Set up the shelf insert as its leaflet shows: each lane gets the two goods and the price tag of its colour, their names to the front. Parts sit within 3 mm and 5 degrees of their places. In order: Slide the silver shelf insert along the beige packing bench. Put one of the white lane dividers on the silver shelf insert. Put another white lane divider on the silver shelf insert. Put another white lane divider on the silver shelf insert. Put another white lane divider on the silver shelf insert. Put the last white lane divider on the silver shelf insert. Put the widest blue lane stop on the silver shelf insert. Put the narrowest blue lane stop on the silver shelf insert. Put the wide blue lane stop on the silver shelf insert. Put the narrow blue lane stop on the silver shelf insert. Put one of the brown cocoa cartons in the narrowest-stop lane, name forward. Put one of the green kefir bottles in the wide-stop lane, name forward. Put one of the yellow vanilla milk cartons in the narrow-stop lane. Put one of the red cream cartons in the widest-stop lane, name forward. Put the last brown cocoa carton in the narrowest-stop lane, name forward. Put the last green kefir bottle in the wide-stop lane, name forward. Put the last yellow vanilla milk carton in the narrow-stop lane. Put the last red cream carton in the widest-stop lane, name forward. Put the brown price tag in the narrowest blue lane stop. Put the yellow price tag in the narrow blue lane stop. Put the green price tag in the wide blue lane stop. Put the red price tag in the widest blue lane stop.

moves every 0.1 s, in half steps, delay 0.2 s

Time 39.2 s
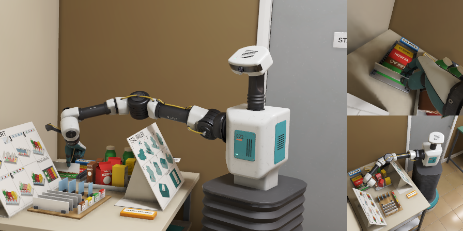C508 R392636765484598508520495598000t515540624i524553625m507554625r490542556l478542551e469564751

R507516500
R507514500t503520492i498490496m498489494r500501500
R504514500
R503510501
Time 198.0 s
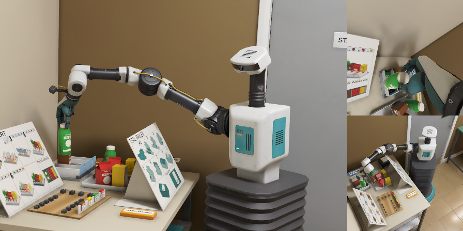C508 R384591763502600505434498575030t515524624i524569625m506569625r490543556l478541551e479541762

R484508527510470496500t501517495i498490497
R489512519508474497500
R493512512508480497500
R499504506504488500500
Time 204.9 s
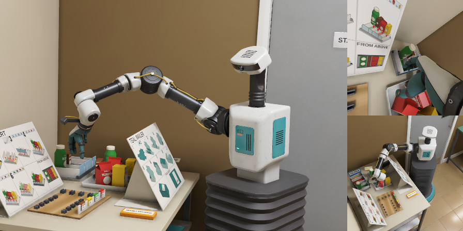C508 R410618739507600506446498584069t515504624i523589625m507589625r490540566l478539560e480536756

R587496461500524493500
R576496466498520494500
R556496476500514496500
R529496489
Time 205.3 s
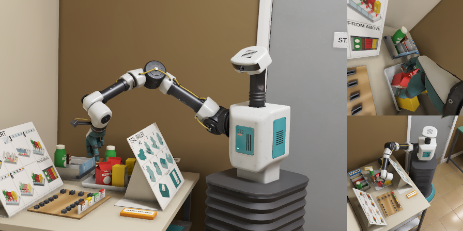C508 R426618731511599506460499592069t515504624i523589625m507589625r490540566l478539560e482532753

hold
hold
hold
hold
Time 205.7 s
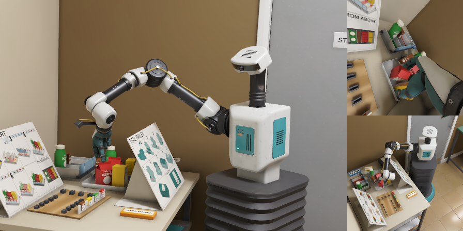C508 R431618729512599505464499593069t515504624i523589625m507589625r490540566l478539560e483530752

hold
R500496500
hold
hold
hold
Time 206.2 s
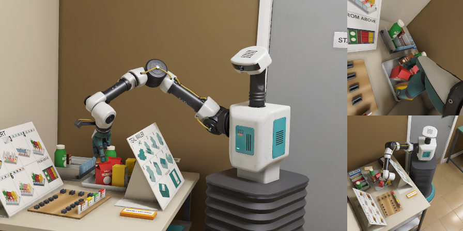C508 R430618729512599505464500593069t515504624i523589625m507589625r490540566l478539560e483530752

B501502496
B503507485
B506514470
B509522456
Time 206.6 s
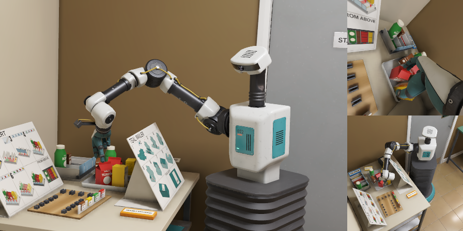C508 R431618731513599505466500594069t515504624i523589625m507589625r490540566l478539560e484530752

B511527444
B513531436
B515533430
B515534429
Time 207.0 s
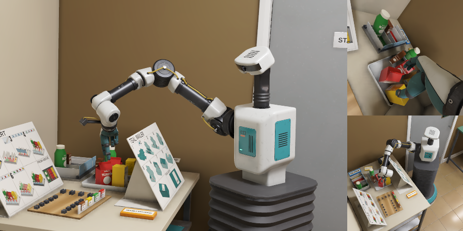C508 R438617743513599503479499598069t515504624i523589625m507589625r490540566l478539560e492530756

B514532432
B512528440
B510524450
B507518464
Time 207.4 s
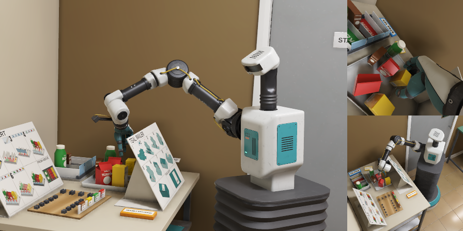C508 R452618759513599501499500600069t515504624i523589625m507589625r490540566l478539560e507530761

B504510478
hold
hold
hold
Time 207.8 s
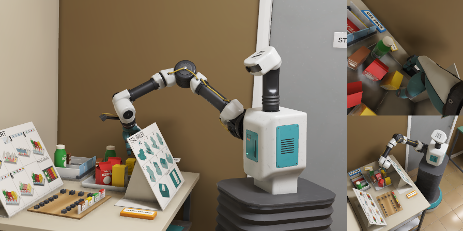C508 R459618766513599499509500600069t515504624i523589625m507589625r490540566l478539560e516530763

hold
hold
hold
hold
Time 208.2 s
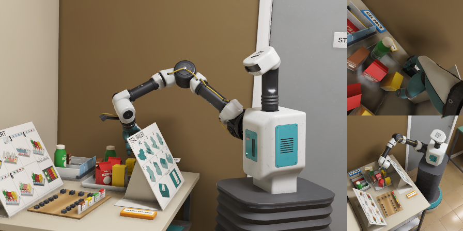C508 R459618766513599499509500600069t515504624i523589625m507589625r490540566l478539560e516530763

hold
R504516500
R508534497499502503500
R508540497
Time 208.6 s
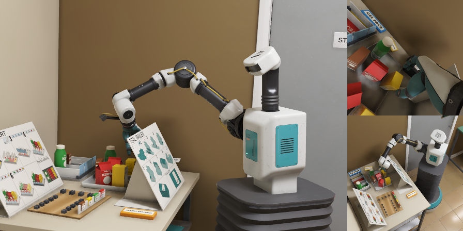C508 R459619766513599499509500600069t515504624i523589625m507589625r490540566l478539560e516530763

R506538498
R503530498
R502524499
R502510499
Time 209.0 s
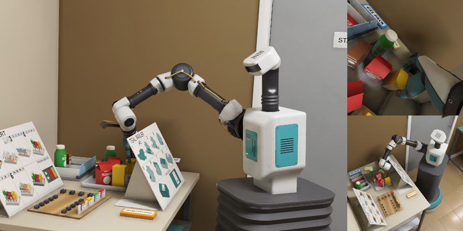C508 R460628766512599499509500600069t515504624i523589625m507589625r490540566l478539560e513534763

hold
hold
Rt500505500i500495500m500495500
hold
Rt500505500i500495500m500495500
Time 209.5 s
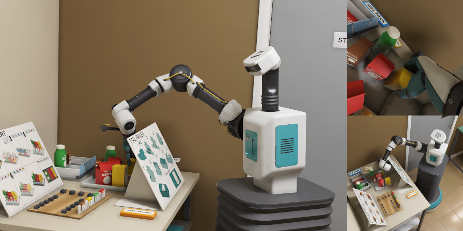C508 R460630766512599499509500600069t515505624i523589625m507589625r490540566l478539560e512534762

Rt500504500i500495500m500495500
Rt500504500i500495500m500495500
Rt500504500i500495500m500495500
Rt500499500i500495500m500495500
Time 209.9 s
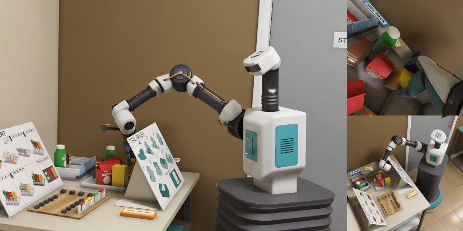C508 R460630766512599499509500600056t515511624i523582625m507582626r490540566l478539560e512534762

Rt500503500i500499500m500498499
Rt501511499i500497500m499496499r500501498l501501498
Rt501519498i500494499m499494498r500500497
Rt501518498i500493499m500493498r500500497l501500497
Rt501518498i499490499m500490498r500500497l501500497
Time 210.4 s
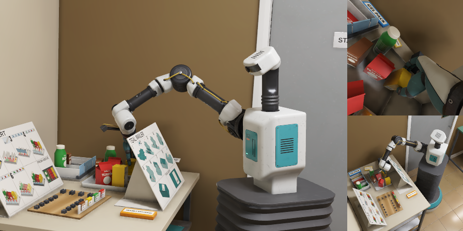C508 R460630766512599499509500600052t515511624i523579625m506579625r490540566l479539559e512534762

Rr500500497
Rr500500497l500500498
Rt501518497r500500497l500500498
R503492498
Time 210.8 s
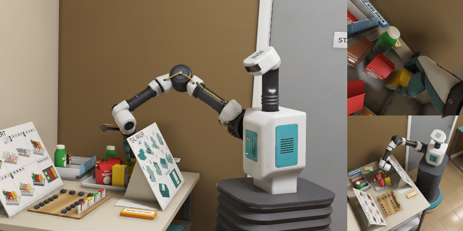C508 R460630766512599499509500600049t515514624i523578625m506578625r490540562l479539556e512534762

R502472499r500501497l500501498
R503448501500502500500
R503430501500514500500
R503424498500528500500r499501499l500501499
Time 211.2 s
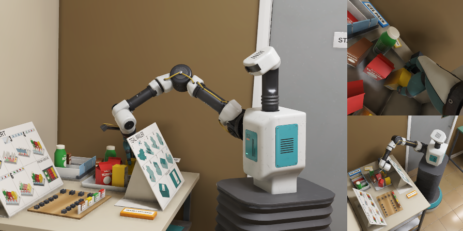C508 R459628766512599499509500600049t515514624i523578625m506578625r491540559l479540553e513534763

R501428497500536500500
R502434499499538498500
R501442502499540498500r500501499l500501499
R501448502500540500500
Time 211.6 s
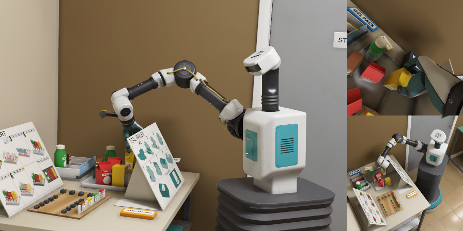C508 R459614766512599497526500597049t515514624i523578625m506578625r490542557l478541552e516530762

R502454503500538500500
R503460505500538500500
R505472511501538502500
R505482516502538503500
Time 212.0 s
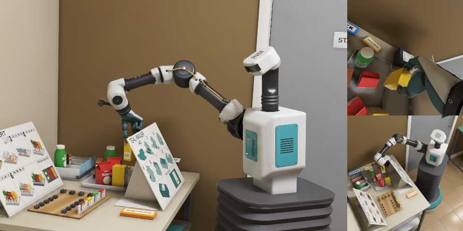C508 R459603766511599493553501585049t515514624i523578625m506578625r490542556l478542551e515530761

R507492519500538504500
R508500521499538506500
R508506521500538507500
R507510522502538506500
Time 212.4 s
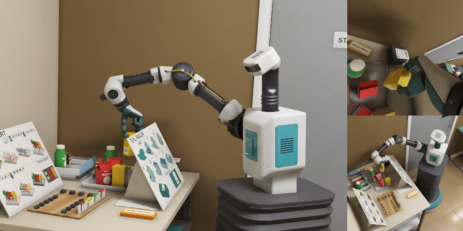C508 R459600770507599491574501567049t515514624i523578625m506578625r490542556l478542551e514533763

R507512522502538506500
R507512522500538507500
R507512522500538507500
R508510521502538506500
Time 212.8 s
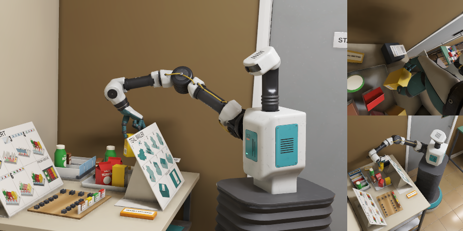C508 R460603774499600490590505544049t515514624i523578625m506578625r490542556l478542551e514537768

R510510520500538504500
R508510516499538503500
R508510512499538503500t500518497r500501500
R505512508498538501500
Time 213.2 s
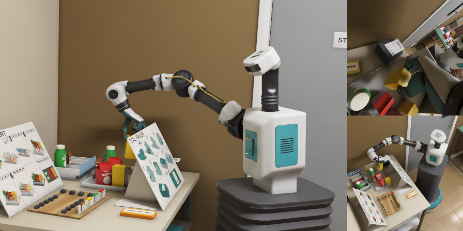C508 R460606779492599492598509517049t515514624i523578626m506578625r490542556l478542551e516541773

R505510504496538500500
R504510500496538498500
R502506496496538498500
R502506496496538498500
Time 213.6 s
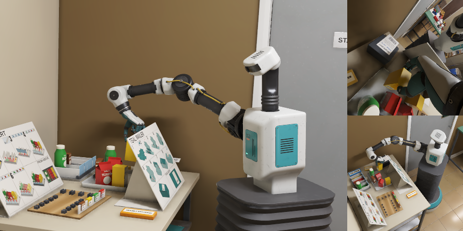C508 R461610782490599492599509489049t515514624i523578625m506578625r490543556l478542551e516546777

R504504495496538498500
R504502495496538498500
R504500495496538498500
R502500496496538498500
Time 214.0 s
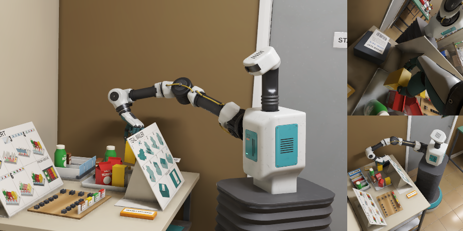C508 R460612781490599493592506461049t515514624i523578625m506578625r490543556l478542551e516550779

R502502496496538498500
R502502496497540499500
R500504496497540499500
R498504497497538499500
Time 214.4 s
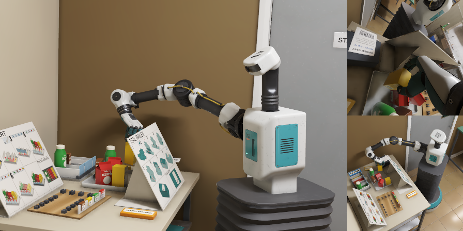C508 R460613781490599493578503437049t515514624i523578626m506578625r490543556l478542551e518552783

R499508498497538499500
R499510498498538501500
R496514498498536501500
R496516498499534498500
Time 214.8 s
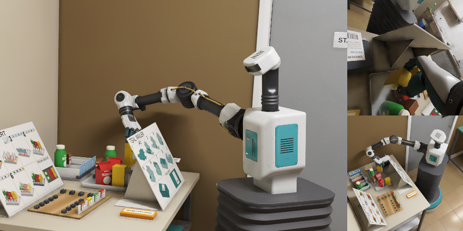C508 R459615781489599494557501418049t515514624i523578626m506578625r490543556l478542551e522555787

R498518497499528498500
R499518498500522500500
R502508499
hold
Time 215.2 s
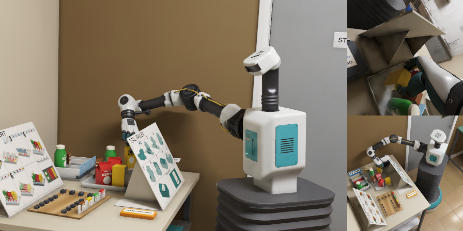C508 R457620780489599496535500406049t515514624i523578625m506578625r490543556l478542551e526558791

hold
hold
hold
R503496498500502500500
R505502497
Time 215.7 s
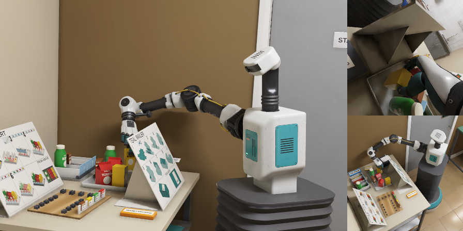C508 R457622781489599497530500405049t515514624i523578625m506578625r490543556l478542551e527559792

R508514495503502501500
R508520495
R507518496
R506516498
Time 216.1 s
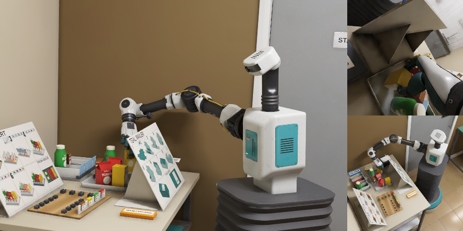C508 R457624780488599498529501404049t515514624i523578626m506578625r490543556l478542551e527559793

R503512498
R503508498
R503504498
R504500500
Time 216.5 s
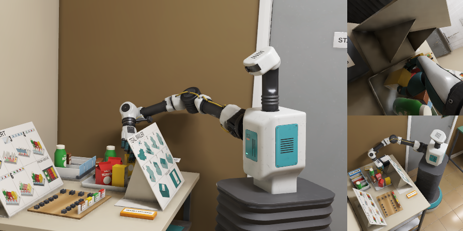C508 R458628780489599498529501404049t515514624i523578626m506578625r490543556l478542551e527561793

R504500500
hold
R505500497
hold
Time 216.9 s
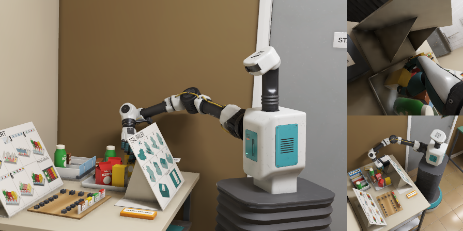C508 R457630780488599498529501404049t514514624i523578625m506578625r490543556l478542551e527561793

hold
hold
R503494498
hold
R503496498
hold
R503494498
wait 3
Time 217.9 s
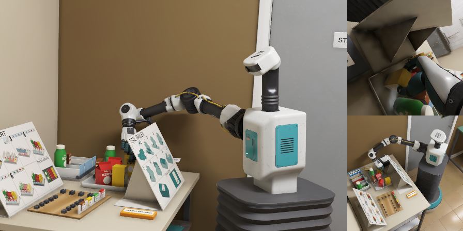C508 R457629780489599498529501404049t514513624i523578625m506578625r490543556l478542551e527561792

R505496497t501513499i499494499m500494499
Rt500504500i500498500m500498500
Rt500499500i500501500m500501500
R504496500t500497500i500504500m500503500
Rt500496500i500506500m500506500
Rt500495500i500507500m500507500r500500503l500500503
Rt501497500r500497506l501498505
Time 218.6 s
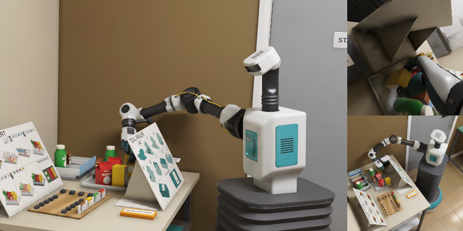C508 R457629780488599498529501404055t514510624i523581626m506580625r490543556l478542551e527561793

Rt501499500r500499504l501497506
R503490498r500497504l500499503
R504470500r500498503l500500502
R504450500503496501500r500499503l500500502
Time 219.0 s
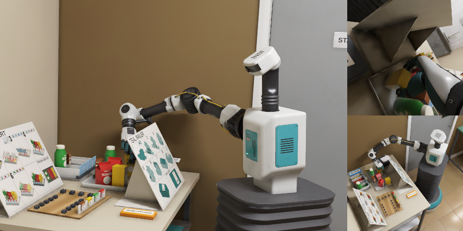C508 R457630780488599498529501404065t515507624i523586626m506586625r490541561l479540556e527561793

R506446498506484498500r500500502l501499503
R508456495512472497500l500500501
R509470492514466496500r500501501l500500501
R509480492514466496500r500501501
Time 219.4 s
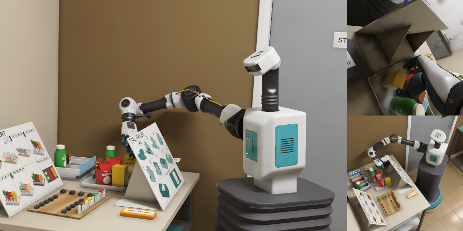C508 R458622781489599499534503406065t515507624i523586626m506586625r490540565l479539559e527558792

R510488494516466495500
R510490494516464495500
R508490495514464496500
R507492496514464496500
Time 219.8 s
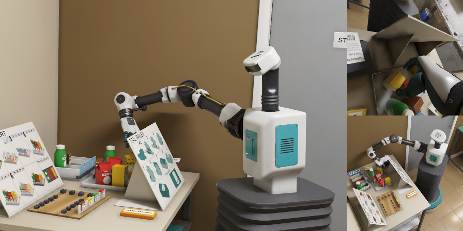C508 R459618780491599507556511418065t515507624i523586626m506586625r490540566l478539560e522552786

R505494497516466495500
R504494495515464493500
R502494496515464493500
R501496497513466494500
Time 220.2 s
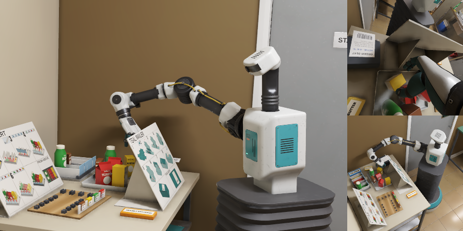C508 R460617779491598516576517437065t515507624i523586626m506586625r490540566l478539560e518548780

R502496499513466494500
R503494498515464493500
R505496497513464491500
R505496497513466491500
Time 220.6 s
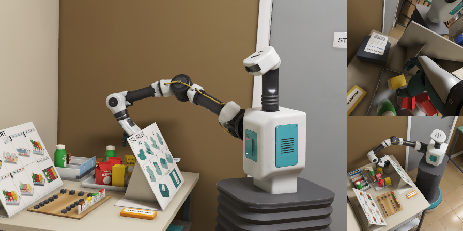C508 R459617779490597523590518460065t515507624i523586626m506586625r490540566l478539560e514545774

R503496498513466491500
R502496499512466490500
R500498500511464488500
R497500502512466490500
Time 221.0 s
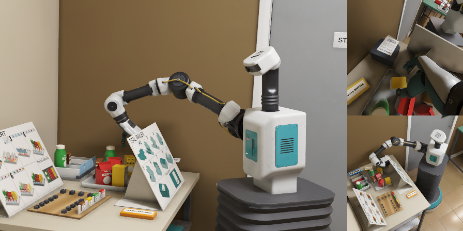C508 R459616779489595530598515487065t515507624i523586626m506586625r490540566l478539560e512542769

R495504503512468490500
R494508502511468488500
R497514499510472489500
R500516500509478492500
